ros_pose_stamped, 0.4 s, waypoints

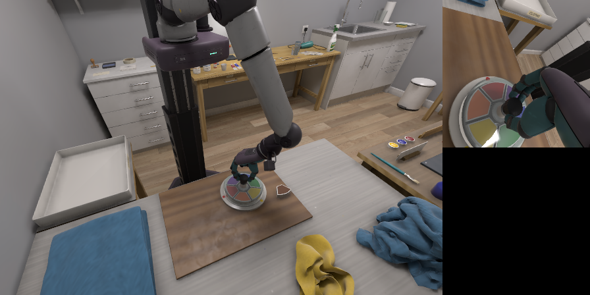R 466 28 93, 0 -1 -100, -78 -63 0, 25, tips 15 27 124, 24 67 125, 6 67 125, -10 43 56, -22 42 51. Base. Camera 849 -266 638, -68 36 -64, 50 87 -3
pose: {position: {x: 0.4664, y: 0.0278, z: 0.0933}, orientation: {x: 0.903, y: -0.430, z: 0.002, w: 0.002}}
gripper: {position: 0.0248}
thumb: {thumb_x: 0.0148, thumb_y: 0.0270, thumb_z: 0.1239}
index: {index_x: 0.0239, index_y: 0.0668, index_z: 0.1252}
middle: {middle_x: 0.0060, middle_y: 0.0668, middle_z: 0.1249}
ring: {ring_x: -0.0101, ring_y: 0.0432, ring_z: 0.0558}
little: {little_x: -0.0220, little_y: 0.0422, little_z: 0.0507}
base: {forward: 0.0000, left: 0.0000, turn_left: 0.000}

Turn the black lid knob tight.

pose: {position: {x: 0.4667, y: 0.0274, z: 0.0937}, orientation: {x: 0.901, y: -0.433, z: 0.002, w: 0.002}}
gripper: {position: 0.0298}
thumb: {thumb_x: 0.0152, thumb_y: 0.0233, thumb_z: 0.1239}
index: {index_x: 0.0238, index_y: 0.0705, index_z: 0.1252}
middle: {middle_x: 0.0061, middle_y: 0.0703, middle_z: 0.1254}
ring: {ring_x: -0.0104, ring_y: 0.0426, ring_z: 0.0561}
little: {little_x: -0.0216, little_y: 0.0422, little_z: 0.0506}
base: {forward: -0.0002, left: 0.0001, turn_left: 0.000}
